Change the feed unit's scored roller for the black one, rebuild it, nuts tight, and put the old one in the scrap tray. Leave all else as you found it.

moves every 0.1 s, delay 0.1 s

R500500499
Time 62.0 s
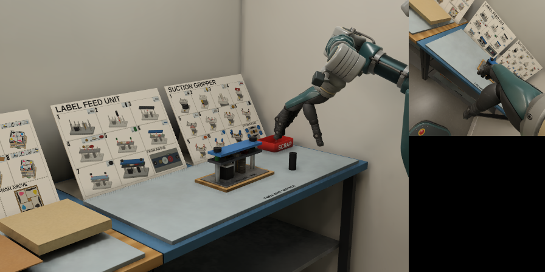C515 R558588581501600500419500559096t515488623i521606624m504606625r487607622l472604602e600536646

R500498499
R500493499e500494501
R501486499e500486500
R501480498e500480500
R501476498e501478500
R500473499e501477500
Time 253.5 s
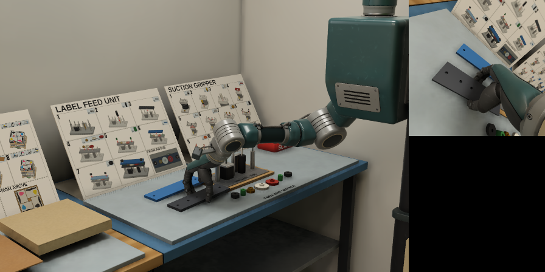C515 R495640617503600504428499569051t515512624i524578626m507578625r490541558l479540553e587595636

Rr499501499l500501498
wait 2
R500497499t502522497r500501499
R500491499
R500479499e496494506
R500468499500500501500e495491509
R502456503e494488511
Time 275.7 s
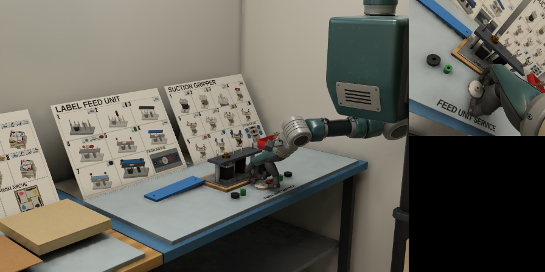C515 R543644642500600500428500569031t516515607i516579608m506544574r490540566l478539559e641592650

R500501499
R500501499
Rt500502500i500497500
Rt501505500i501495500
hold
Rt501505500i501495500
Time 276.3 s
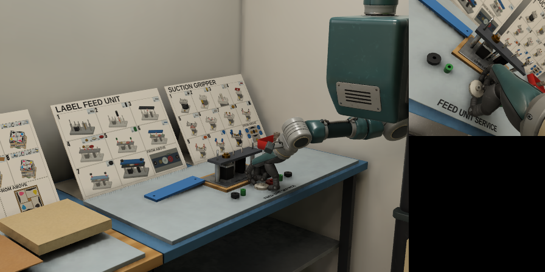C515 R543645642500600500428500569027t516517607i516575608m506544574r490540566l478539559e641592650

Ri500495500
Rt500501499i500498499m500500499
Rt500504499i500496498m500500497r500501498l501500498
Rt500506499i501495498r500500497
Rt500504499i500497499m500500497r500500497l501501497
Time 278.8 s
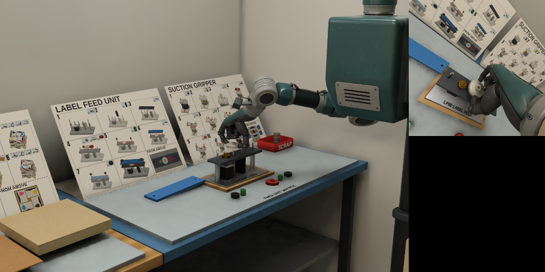C515 R521619662500600500427500569024t516520607i517573608m506544566r490542559l479541554e621584661

hold
hold
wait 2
R501500499
R501502500
R501503500
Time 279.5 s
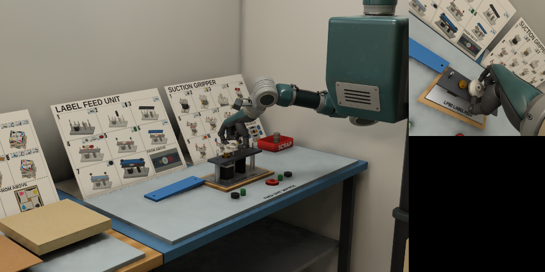C515 R522620662500600500427500569024t516520607i516573608m506544567r490542559l479541554e621584660

R501503500
R501503500
R500504499
R500505499
R500505498
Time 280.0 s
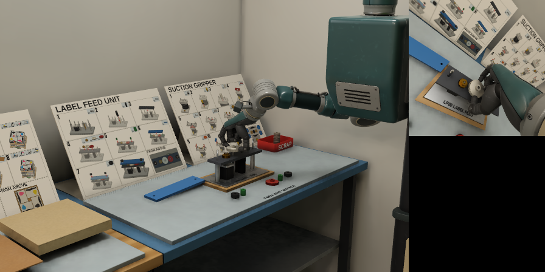C515 R522622663500600500427500569024t516520607i516573608m506544567r490542559l479541554e622585660

R500505499
R500505499
R500505499
R500506498
R500506498
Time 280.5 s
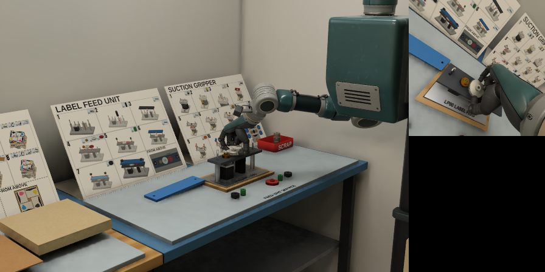C515 R522624663500600500427500569024t516520607i516573608m506544567r490542559l479541554e622585659

R500504499
R500499499
Rt500503499m500500499
hold
hold
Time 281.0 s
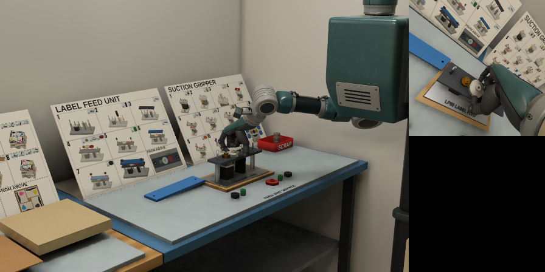C515 R522626663500600500427500569024t516520607i516573608m506544567r490542559l479541554e623586659

Ri501496499r499500499
hold
hold
Rt500501500i500498500
Rt500499500i499500500r501500500
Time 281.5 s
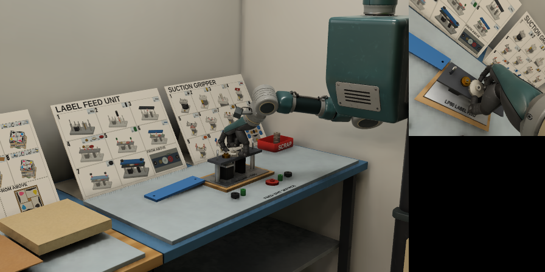C515 R522625662500600500427500569024t516520606i517573608m506544566r490542559l478541553e623586659

R500498499i500501500
Rt500498500i500502500
R500496499t498498500i500502500
R500493498t498497501i500503500
R505488496t500497501i500503500m500500502r500500502l500499501
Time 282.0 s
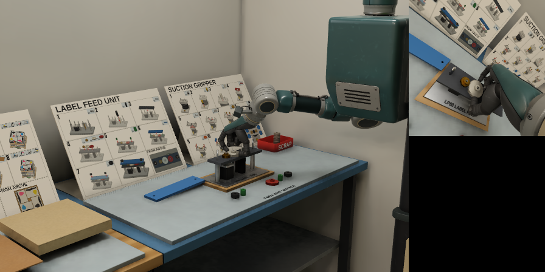C515 R522624662500600500427500569029t515517607i516576608m506544566r491542559l479541553e622585659

R514485493t501500500i500500499m500500505r500498503l500500502
R527489488t501500500i499500500m500500506r500498503l500500503
R539499483m500500505r500498503l500500503
R545510480i500501500m500500503r499500502
R547518480r500500502l500500502
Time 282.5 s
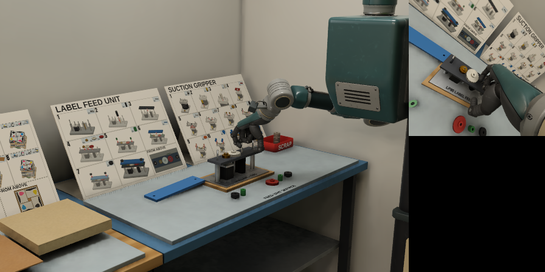C515 R537622657499600500428499569030t516516607i516578608m506544573r490539563l478540557e636584659

R540526482500500499500m500500501r500500502e541494494
R531533486r500500502
R519532491r500501502l501499502
R509526496
R503516498l500499501
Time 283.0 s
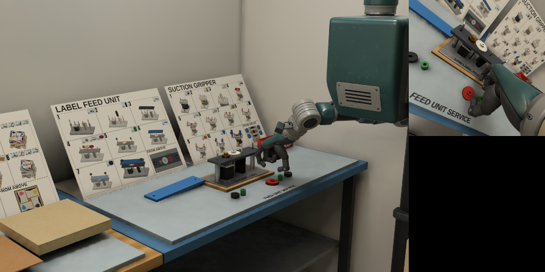C515 R552636651500600500428500569030t516516607i516578607m506544574r490540566l479540560e651583655

hold
hold
hold
hold
R500504499500499500500
R500508499
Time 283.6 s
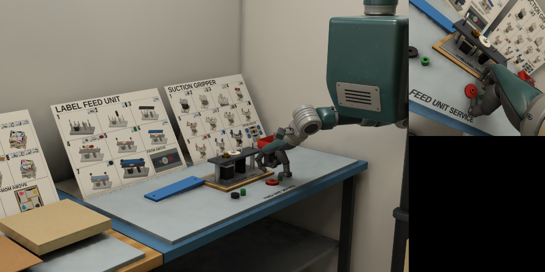C515 R552638651500600500427500569030t516516607i516578607m506544574r491540566l478539560e651584655

R500512499
R500513498
R500512498
R500510499
R500507499
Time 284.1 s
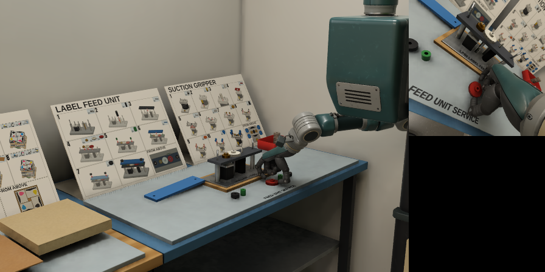C515 R552645651500600500427500568030t516516607i516578607m506544574r491540566l478539560e651586653

hold
R500502499
Rt500502499i500497500
Rt501504499i501495500
hold
Rt501505500i501496501
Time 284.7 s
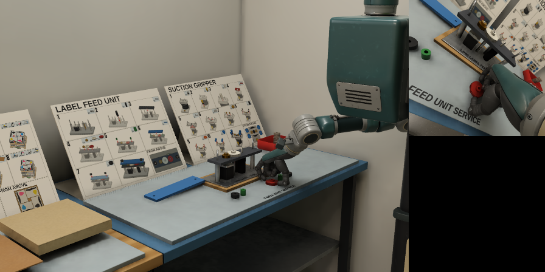C515 R552645651500600500427500568026t516518606i516575607m506544574r491540566l478539560e651586653

Ri500496500
Ri500495500
Rt500498500i499500500
Rt499500499i500499499r500500499l501500499
Rt500503499i501496499m500500497r500500497l501500497
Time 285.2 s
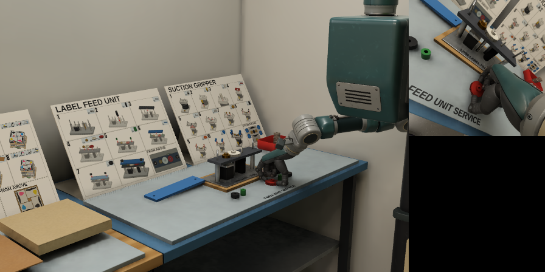C515 R552645651500600500427500568023t517520606i517571607m506544574r491540566l478539560e651586653

Rt500506499i501495499
Rm500500497r500500497l501500497
Rt501506499i501494499m500500497r499500497l501500497
Rm500500497
Rm500500497r500500497l500500498
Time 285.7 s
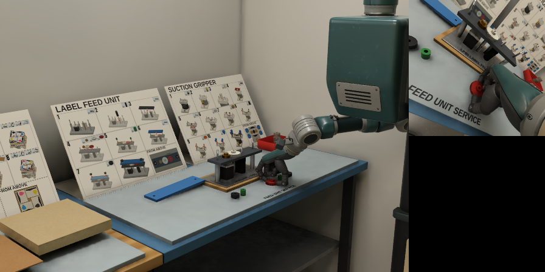C515 R552646651500600500427500568021t517522606i517571607m506544570r490540561l479539555e651586653

Ri501493498m500500497r500501497l500500498
hold
R501496498m500500497r500501498l500501498
R500491498
R499479500t500506498m500501497r500501498
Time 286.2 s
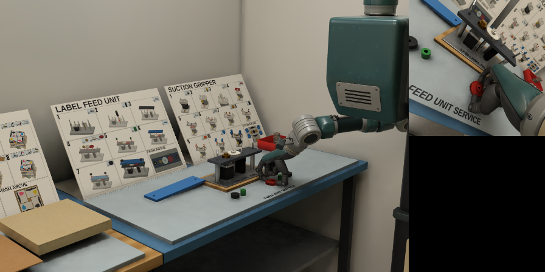C515 R552645651500600500427500568020t517522606i517571608m506544565r490541558l479540552e651586653

R496468502
R489459508r499501499l500501499e490488515
R482456513
R473460521
R468467525
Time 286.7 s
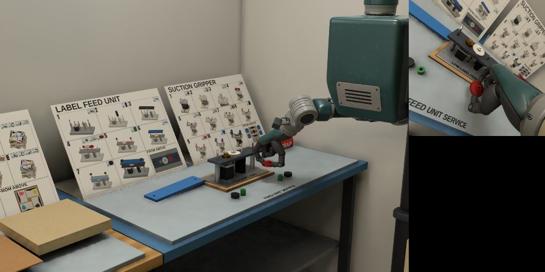C515 R546627656500600500427500568021t517522606i517571608m506545563r490542556l478541551e644581660

R465475528
R467481527
R474491520
R482499513
R491504506
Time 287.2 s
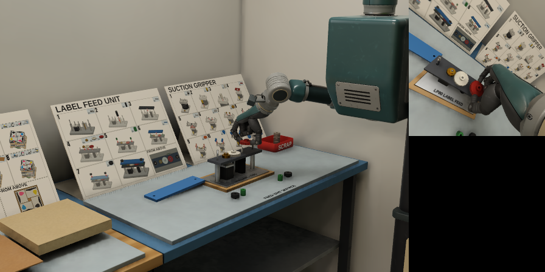C515 R530618668501600500427501568021t517522606i517571608m506545563r490542556l478541551e630581663

R498504502
R501503499
hold
hold
hold
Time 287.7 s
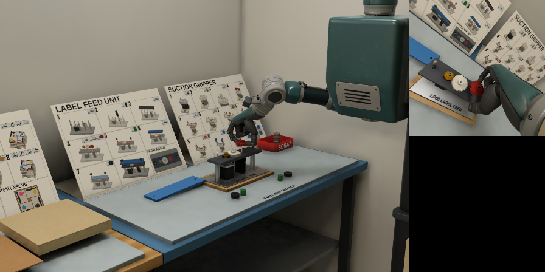C515 R529619670500600500427500568021t517522606i517571608m506545563r490542556l478541551e630581662

hold
R500500499
R500502499
R500503499
R500504499
R501504499
R501505498
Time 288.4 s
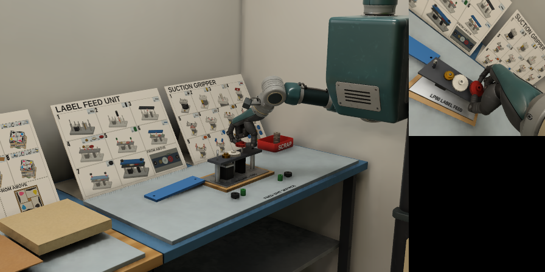C515 R529621670500600500427500568021t517522606i517571608m506545563r490542556l478541551e630582662

R500505499
R500505499e501499501
R500505499e501499501
R500505499e501500500
R500506499
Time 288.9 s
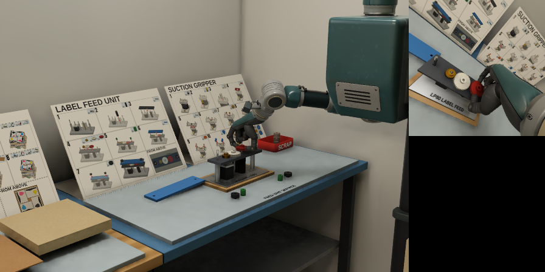C515 R529623670500600500427500568021t517522606i517571608m506545563r490542556l478541551e630582662

R500506498
R500505498
R500504499
R500499499t499505499r500501499l500501500
hold
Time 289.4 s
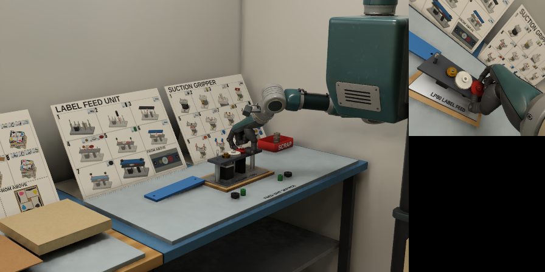C515 R529626670500600500427500568021t517522606i517571608m506545563r490542556l478541551e630583661

hold
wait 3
Ri501494498
Rt500502499i500498499
R500498499t500499500i500501500
R500497499t500498500i500501500
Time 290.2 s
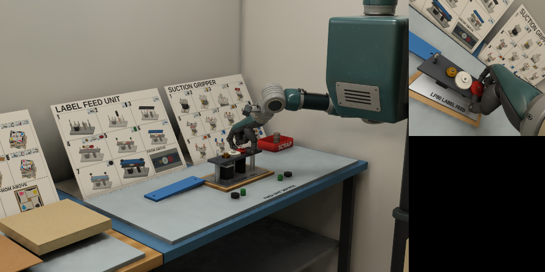C515 R529626670500600500427500568021t517522607i517571608m506545563r490543556l478542551e630583661

R500494499t500498500i500502500
R501491498t500497500i500502500
R508486495t499495500i499505500m500500501r500500501l500500501
R517483491t499496500i499505500m500499505r500498504l501498503
R530489486m500500506r500499503l501497504
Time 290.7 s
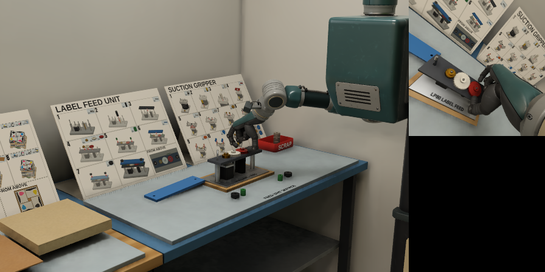C515 R531621669500600500427500568028t516517607i517576608m506545563r490543556l478542552e633581663

R540498481m500500506r500498506l500499504
R546507479m500500506l500500502
R545514479m500499505r500500504l500500502
R538521483r500500502
R528526487r500500502l501500502e528491493
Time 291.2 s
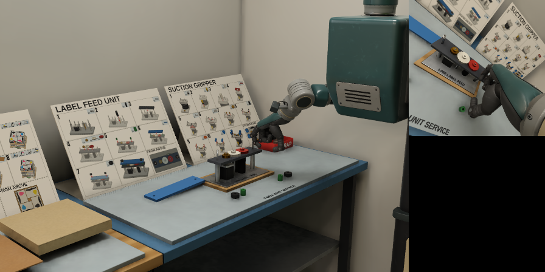C515 R552623660500600500427500568030t516516607i516578608m506544573r490541563l478540556e654576660

R516525492500501500500m500500501r500500502e516496495
R507520495r500500502l501500502
R502511498
hold
Rl500499501
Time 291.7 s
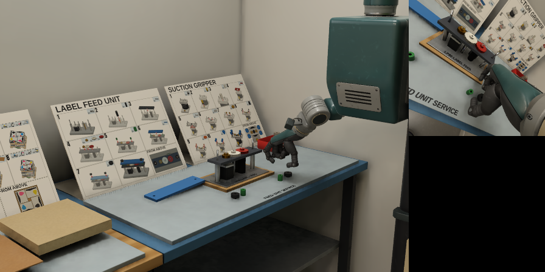C515 R559633658500600500428500569030t516516607i516578608m506544574r490540566l479540559e658576658

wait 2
Rt500500501i500501502m500500501
Rt501496508i500507510m499501512
Rt503487515i502517516m498513534
Rt499478514i505521513m499544546
Rt499478508i507517506m501557536
Rm502541516
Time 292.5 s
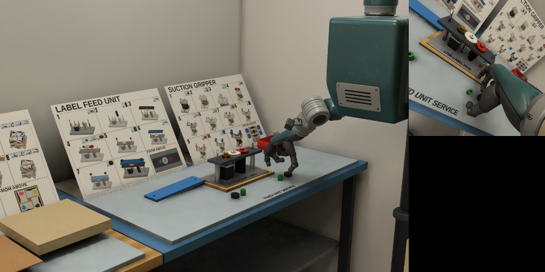C515 R559633658500600500428500569072t517498623i519600624m504570619r490540566l478539560e658576658

Rt499494500i503504500m502525502
Rt499498499
hold
hold
Rt500499500
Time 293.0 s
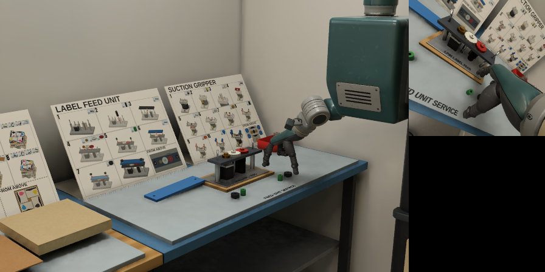C515 R559633658500600500428500569096t515488623i523604625m507606626r490540566l478539560e658576658

Rt500511502i500495501m500495500
R500501499t500517502i500489501m500489500
R500503499t500515501i500490500m500489500
R500503498t500510500m500489500
R500503498t500510500i501493499m500488500
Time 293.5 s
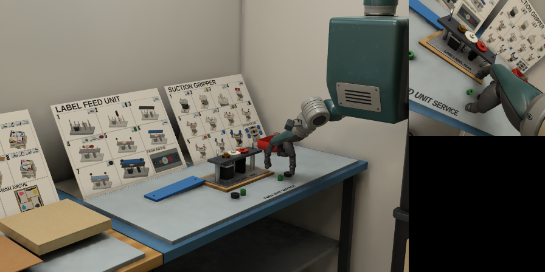C515 R559634658500600500428500569073t515505625i523592626m507594626r490540566l478539560e658576658

R500503499t500513500i501490500m500488500
R500503499t500512500i500489500m500488500
R500503499t500510500i500489500m500488500
R500503499t500509500i500488500m500488500
R500502499t500502500i500488500
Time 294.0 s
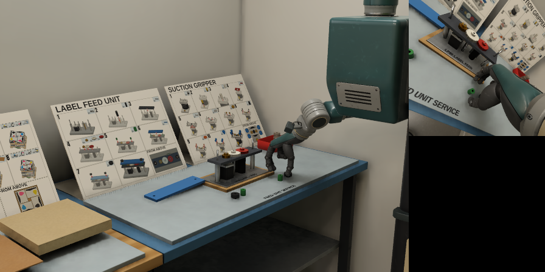C515 R559636658500600500428500569039t515522625i524576626m506574626r490540566l478539560e658577657

R500502499t500503500i500494500m500494500
R500503499t500502499m500498499
R500503499t500508498i500498499m500496499r500500498l500500499
R500502499t500501500i500498500m500499500r500499500l501500500
R500502499t500504499i499496499m500497499r500500499l501500499
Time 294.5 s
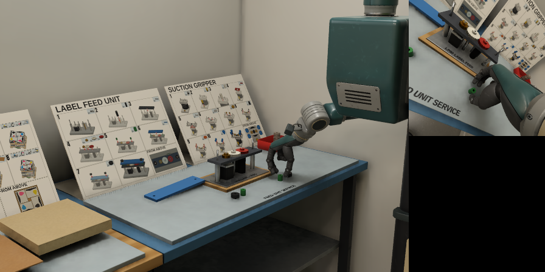C515 R559637658500600500428500569026t515527624i524568625m506568625r490540565l478539559e659577657

R500503499t500498500i500500501m500500501r500500501l501500500
R500504499t500499500i500501500
R500506499m500501501l500500501
R500506499t500499501
R500504499
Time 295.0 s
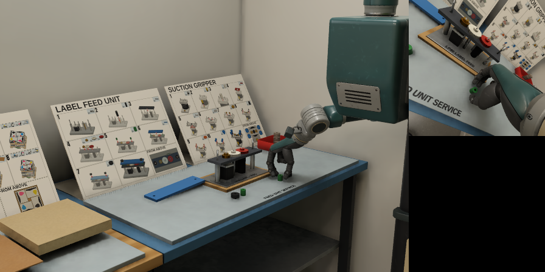C515 R559639658500600500428500569027t515526624i524568625m506568626r490540566l479539560e658578656

R500502499
hold
hold
Rt500503500i500498500m500497500
Rt500506500i500495500m500494500
hold
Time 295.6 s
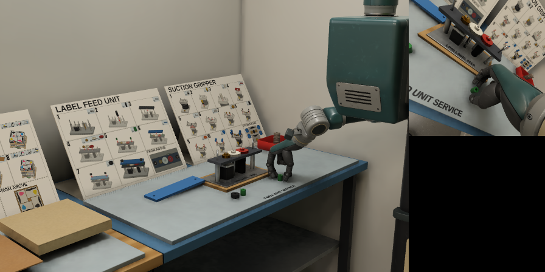C515 R559640658500600500428500569024t515527625i524567625m506566626r490540566l479539560e658579656

Rt500505500i500495500m500494500
Rt500505500i500495500m500494500
Rt500505500i500495500m500494500
Rt500505500i500495500m500494499
Rt500500499i500495500m500499499
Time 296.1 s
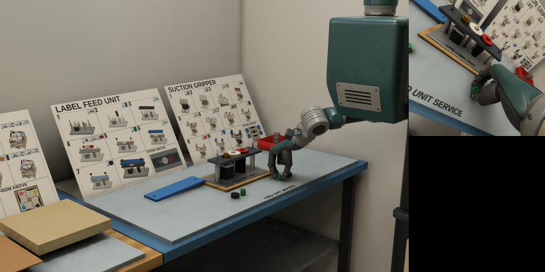C515 R559640658500600500428500569010t515534625i524559625m507558626r490540566l479539560e658579656

Rt500503499i500498500m500497499
Rt500509498i499498499m499495498r500500499l500500499
Rt501514496i499497498m499493497r500500497l501500497
Ri499496498
Ri499495498m500493497r500500497l501501497
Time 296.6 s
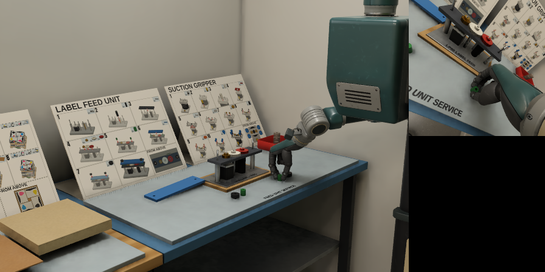C515 R559640658500600500428500569007t516535625i524558626m506557626r490540565l479539559e658579656

Ri499494498r500500497l501500497
Rt500511497r500500497
Rr500500497l500500498
hold
Rr500501497l500500498
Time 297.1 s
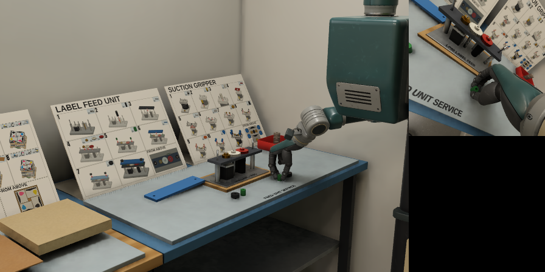C515 R559640658500600500428500569007t516535625i524557625m506557626r490540560l479539554e658579656

R500496498
R500491498r500501498l500501498
R499480500
R497469502
R491459508r499501499l500501499
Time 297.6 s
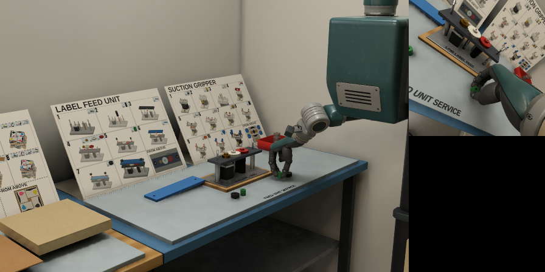C515 R559637658500600500428500569007t516535625i524557625m506557626r490541557l479540552e659577657

R484455514
R477456522
R472461527r500502499l500501500e473492517
R469468529
R470474529
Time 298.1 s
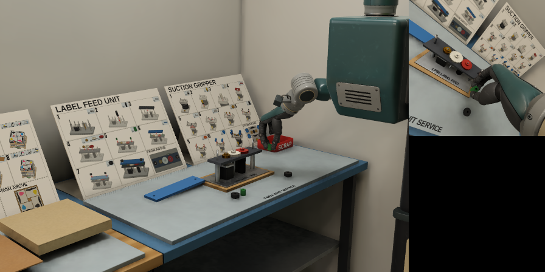C515 R549616668500600500428500569007t516535625i524557625m506557626r490542556l478541551e650573664

R476485523
R483494516
R491501508
R497503502
R500503499
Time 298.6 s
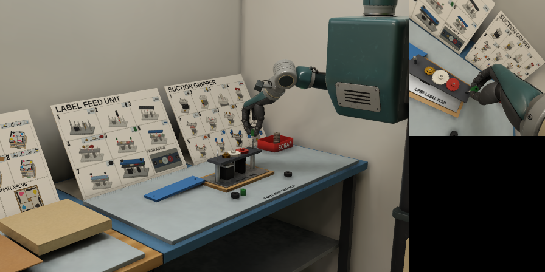C515 R538609679500600500428500569007t516535625i524557625m506557626r490543556l478542551e638573667

hold
hold
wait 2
R501500499
R501502500
R502504500
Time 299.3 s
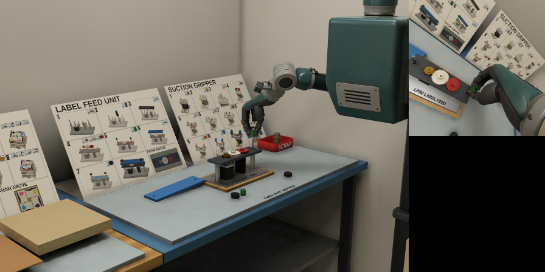C515 R538610679500600500428500569007t516535625i524557625m506557626r490543556l478542551e639573667

R501506499
R500506499
R500505499
R500505498
R500506498
